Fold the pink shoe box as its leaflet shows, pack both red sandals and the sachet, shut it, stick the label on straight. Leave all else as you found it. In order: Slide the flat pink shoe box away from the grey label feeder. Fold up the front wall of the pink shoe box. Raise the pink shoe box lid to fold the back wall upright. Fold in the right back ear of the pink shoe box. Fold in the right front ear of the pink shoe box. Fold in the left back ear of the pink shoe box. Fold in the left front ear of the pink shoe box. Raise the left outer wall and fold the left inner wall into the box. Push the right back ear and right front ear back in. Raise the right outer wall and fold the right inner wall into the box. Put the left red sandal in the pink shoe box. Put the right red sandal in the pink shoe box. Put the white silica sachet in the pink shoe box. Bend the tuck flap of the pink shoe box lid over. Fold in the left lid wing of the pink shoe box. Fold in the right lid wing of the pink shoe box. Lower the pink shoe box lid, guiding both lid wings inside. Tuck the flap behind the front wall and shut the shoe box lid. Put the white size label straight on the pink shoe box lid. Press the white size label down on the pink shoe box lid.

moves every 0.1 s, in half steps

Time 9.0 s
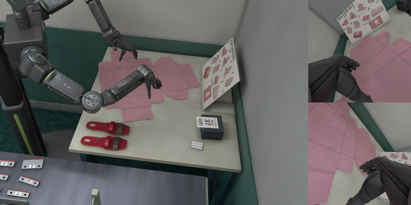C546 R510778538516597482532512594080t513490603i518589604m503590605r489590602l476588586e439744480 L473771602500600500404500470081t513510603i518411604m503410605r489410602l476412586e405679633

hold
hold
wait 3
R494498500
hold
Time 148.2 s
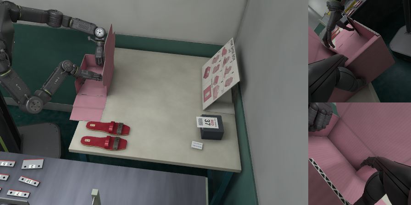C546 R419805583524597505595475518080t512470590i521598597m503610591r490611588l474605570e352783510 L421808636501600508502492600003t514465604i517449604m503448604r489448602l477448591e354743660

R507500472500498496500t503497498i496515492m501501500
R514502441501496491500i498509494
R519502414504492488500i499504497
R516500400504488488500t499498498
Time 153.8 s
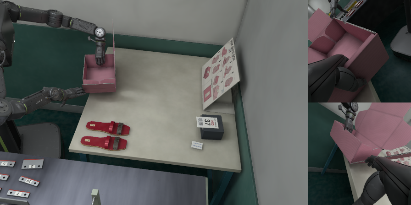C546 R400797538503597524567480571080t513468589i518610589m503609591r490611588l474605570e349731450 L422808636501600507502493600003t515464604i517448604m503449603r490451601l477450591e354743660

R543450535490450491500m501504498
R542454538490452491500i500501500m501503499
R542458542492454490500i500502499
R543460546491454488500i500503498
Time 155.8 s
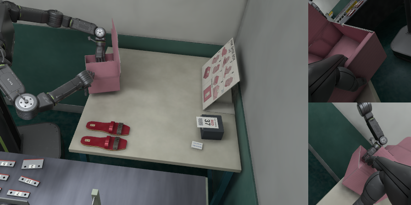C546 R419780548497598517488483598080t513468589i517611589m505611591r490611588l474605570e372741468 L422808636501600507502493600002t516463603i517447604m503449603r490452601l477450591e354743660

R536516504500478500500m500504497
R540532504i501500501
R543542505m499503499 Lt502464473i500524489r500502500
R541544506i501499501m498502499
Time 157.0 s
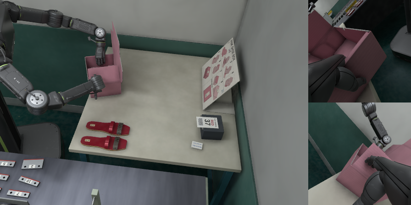C546 R429787549496598518478481596080t513469589i517609591m503611591r490610588l475604571e378745478 L422808636500600508502492600002t516462603i516446604m504449603r490452602l477450591e354743660

R500498511503502501500t500512509i500487509m500488509r500489509l502489511
R499494515504502500500i500487509m500488509r500488508l501489510
R500494517505500502500t500506504i500488508m500488508r500487508l500489508
R501494519507500502500t500504502i500488506m500488505r500488506l500491506
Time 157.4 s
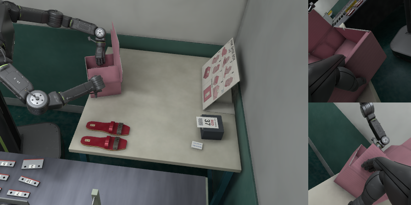C546 R429787550495598521479479595080t513481598i518594602m503595603r490596599l476591584e379745478 L422808636500600508502492600002t516462603i516446604m504449603r490452602l477450591e354743660

R501498521507500502500t500504502i500486503m500487502r500489503l500490506
R500500523509500501500t500506503i500489501m500489501r500489501
R499502526510500503500t499507504i500495500r500488500l501495503 Lt500465475
R500506528511500502500t499508503i500496500m500494500r500494500l501497501
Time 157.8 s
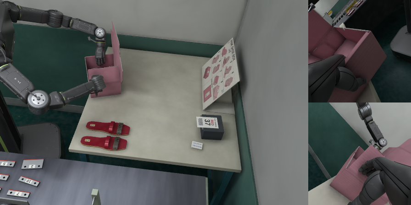C546 R430786553494596526479474594079t513487602i517579605m503579605r490581602l477581590e379746480 L422808636500600508502492600002t516462603i516446604m504449603r490452602l477450591e354743660

R500508528511500502500t500511502m500497500r500496500l500497501
R499510530514502503500t500510501
R499510530514502503500t500507501
R499510530514502503500t500502500
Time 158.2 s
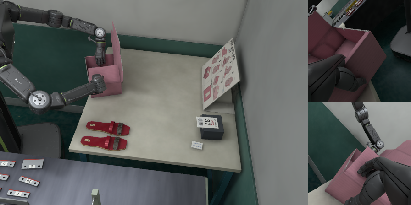C546 R430787557493594533480466592061t512499604i518572605m504574605r490577602l477575592e379749482 L422808636500600508502492600002t516462603i516446604m504449603r490452602l477450591e354743660

R499512530511500502500t500504500i500505500
R501512530511500502500t500503500i500507500m500503500
R500512528511500502500i499509499m500504500
R500512528511502502500i499509499 Lt500466476i501526488
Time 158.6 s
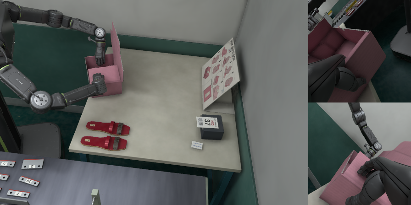C546 R430788561491591540480459589059t513502604i518573605m504576605r490577602l477575592e379752485 L422808636500600508502492600002t516462603i516446604m504449603r490452602l477450591e354743660

R499512526511502502500i499508499m500503500
R498512524510500503500i500504500
R500510523510500503500i500498500m499504501
R502508523507498502500i501496501
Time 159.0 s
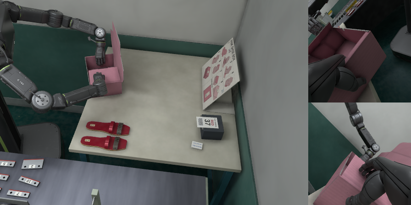C546 R430790565490589545481454587063t513502604i517580605m504576605r490577602l477575592e379754488 L422808636500600508501492600002t516462603i516446604m504449603r490452602l477450591e354743660

R504508522507498502500
R504508522504498500500i500498500
R506506521504498500500
R506504521504496500500m500500501
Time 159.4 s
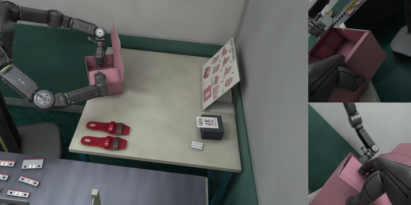C546 R431791568489587549481450584062t513502604i518576605m503578605r490577602l477576591e380756491 L422808636500600508501492600002t516462603i516446604m504449603r490452602l477450591e354743660

R508504521
R505504519493496498500m500499500
R504506518482498496500m500498500 Lt499466476
R499506515472498493500
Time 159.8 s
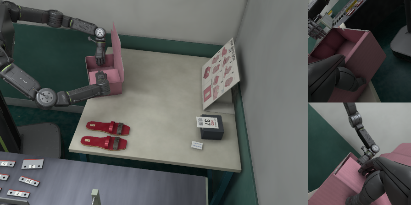C546 R432791570488587547479451585062t513502604i517576605m503578605r490577602l477576591e381755495 L422808636500600508501492600002t516462603i516446604m504449603r490452602l477450591e354743660

R499508515464500490500e520470501
R497510514460500490500
R497510514458500490500
R496510512458500490500t499502500
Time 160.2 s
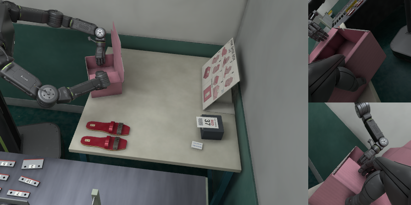C546 R432793571492595529477470593062t513501604i517576605m503576605r490577602l477576591e384751495 L422808636500600508501492600002t516462603i516446604m504449603r490452602l477450591e354743660

R498512511457500488500m500499500
R497516510455500489500t498503500
R497518510455500489500
R498522507462500489500 Lt498466477r500502499
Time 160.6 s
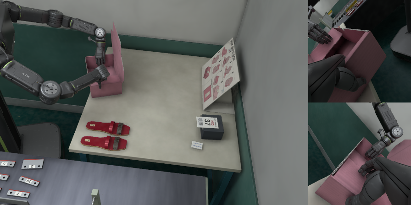C546 R432795572498600506476494597061t512502604i517576605m503576605r490577602l477576591e387747497 L422808636500600508501492600002t516462603i516446604m504449603r490452602l477450591e354743660

R499526503469500492500
R502534493481500494500
R504540483
R508540471t501501500m500501500
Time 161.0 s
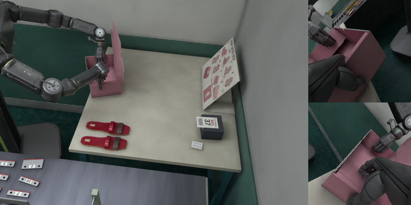C546 R432800571502600493476508597059t512504604i517576605m503576605r490577602l477576591e389746500 L422808636500600508501492600002t516462603i516446604m504449603r490452601l477450591e354743660

R510534464t501499500
R510524469
hold
hold
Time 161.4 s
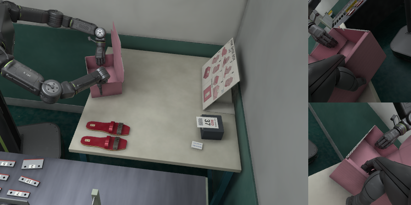C546 R434804566502600492476508597061t512503604i517577605m503577605r490577602l477576591e387747498 L422808636500600508501492600002t516462603i516446604m504449603r490452601l477450591e354743660

Rm500498500
Ri500498501
hold
Rt501507500i500500501m500501500r500493500l498501500
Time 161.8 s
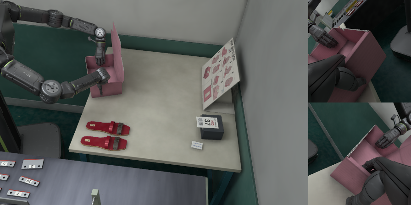C546 R434804566502600492475508597061t512503604i518577606m504577605r490577602l477576591e387747498 L422808636500600508501492600002t516462603i516446604m504449603r490452601l477450591e354743660

Rt503520500r499485500l496494502
Rt503529500r499496501l498482504
Rt504530497i500492499m500489500r500494500l499482503
Rt503522496i500481500m499487502r500486500l501484501
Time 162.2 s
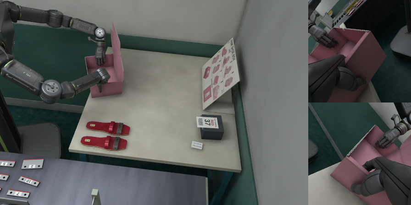C546 R434805565502600492475508597029t516530605i517572606m503572605r489569603l474561595e387747499 L422808636500600508501492600002t516462603i516446604m504449603r490452601l477450591e354743660

Rt502517495i502483500m499485499r500482497l500486500
Rt502525490i501481497m500483496r500482495l498489500
Rt502529487i500481496m501483495r500482494l498492500
Rt502531486i500482495m501483493r501483494l498494500
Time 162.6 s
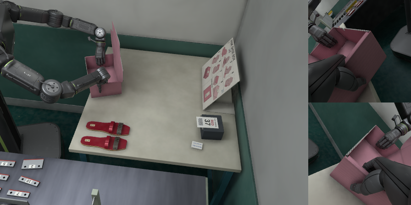C546 R433804566502600492474509596017t517529606i519559606m503559604r487557601l473555595e388747499 L422808636500600508501492600002t515462603i516446604m504449603r490452601l477450591e354743660

Ri499482495m501483493r501483493l499496500
Rt501530486i499482494m501484492r502484493l499496500
Ri498483493m501484491r503484492l499496500
Ri497484493m500487495r504487494
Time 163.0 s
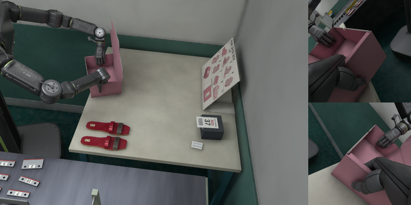C546 R434805565502600492475509596003t517533605i520549603m504549601r487549599l473550595e388747499 L422808636500600508501492600002t515463603i516446604m504449603r490452601l477450591e354743660

Ri497484493r504487494
Rt501527486i498486493m501489496l500498500
Rt498511496i500504501m502505503r500506503l502498499 Lt497467477r500502499
R500504500t497514495i499500500m501504502r500505503l504502497
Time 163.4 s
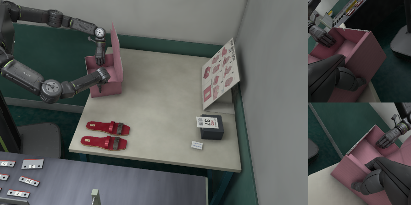C546 R434804565502600492475509596005t517532605i518550604m504550603r490550600l473549594e388747499 L422808636501600508501492600002t515463603i516446604m504449603r490452601l477450591e354743660

R501508502t499522490i499495498m500500501r500502502l504503497
R500512504500500500500t500523489i499490497m500495498
R500514504m500494498l500500499
R500518504500498500500t501521490r500497499l498498500
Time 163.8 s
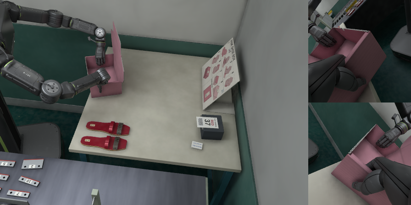C546 R434805565502600492475508596004t516534604i517550604m503551604r490552602l476551592e387747499 L422808636500600508501492600002t515463603i516446604m504449603r490452601l477450591e354743660

R500520504i500490496l501499500
R499520503t501522490l502499500
Rt500523489i500492497m501498499r500499500
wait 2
R499514503 L494510502t497482491i500514495m500503498r500501499
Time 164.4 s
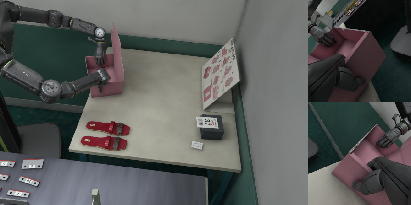C546 R434806565502600492474508596004t516534604i518550604m504551603r490551601l477550592e387748499 L422808636500600508501492600002t515463603i516446604m504449603r490452601l477450591e355743659

R499508503 L494506502t500499500i500501500m500501500r500501500
R499502503 L496502501t500501500i500499500m500499500r500499500l500499500
R500500496 L499498496500500500500t500501500i501498500m500498500r500498500l500498500
R512500474500504500500 L505492473500494496500t500501499i500498500m500498500r500497500l500497500e497494508
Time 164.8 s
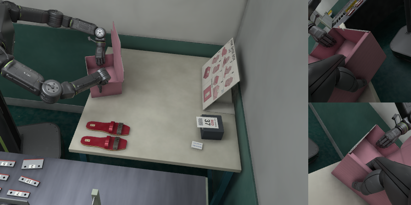C546 R434805565502600492474508596004t516534604i518551604m504552604r490552602l477551592e387748499 L422808636500600509501491600007t516466604i516444605m503447603r490451601l477448591e354743660

R521500449500506500500 L511484449499486492500t499502499i500498500m500497500r500497500l500497500e497494510
R530500427500508500500 L517478425498482488500t498514500i500491501m500491501r500491501l500491500
R532502415500510500500e495486470 L519476414497480486500t498523500i501486501m500485502r500489501l500489501
R533502411499510498500t500520490i499489496m500495498r500496499l500497499 L519476409497480486500t498525500i501482500m500481501r500485501l499482501
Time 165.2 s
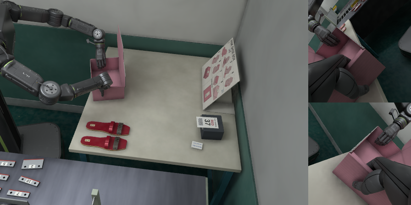C546 R439805555501600492478508597004t516536604i518552605m504552604r489552602l477551592e387746495 L425805625505600508492492599037t514483604i517433606m503435605r490440602l477437592e353742662

R533502413499510498500 L520478411497478486500t499520500i501482500m500481500r500483501l500482499
R536502414497510499500 L521478413497478486500t499517500i501483499m500481500r500482501l500484496
R534502419500510500500 L520478418498480488500t500516499i501483496m500482498r500479500l500487495
R522500440i500488496l501500500 L515484439498486490500t500514498i500487495m500486497r500485498l500491496
